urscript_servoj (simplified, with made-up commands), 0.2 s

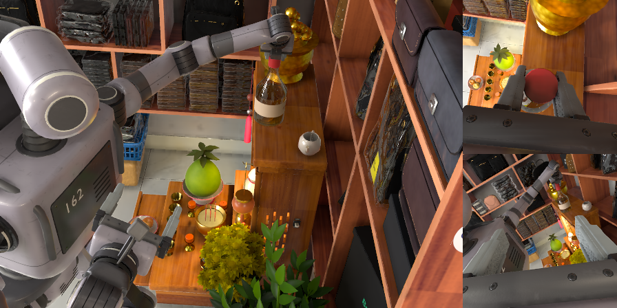R joints 61 34 -13 109 -54 75 -7, 358 -114 1265, -13 99 -7, 96 11 -26, 94. L joints 89 79 -65 61 -143 103 72, 338 778 1080, -17 61 -77, 97 25 -2, 39. Torso joints 356. Camera 681 -650 1913, -24 72 -65, 94 35 4
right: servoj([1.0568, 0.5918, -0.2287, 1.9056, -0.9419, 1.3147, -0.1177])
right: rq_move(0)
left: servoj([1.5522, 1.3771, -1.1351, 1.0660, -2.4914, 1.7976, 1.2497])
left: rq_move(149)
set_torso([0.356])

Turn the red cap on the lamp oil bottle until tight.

right: servoj([1.0590, 0.5902, -0.2316, 1.9046, -0.9442, 1.3139, -0.1169])
left: servoj([1.5079, 1.4831, -1.1292, 1.1947, -2.3848, 1.6801, 1.1225])
left: rq_move(251)
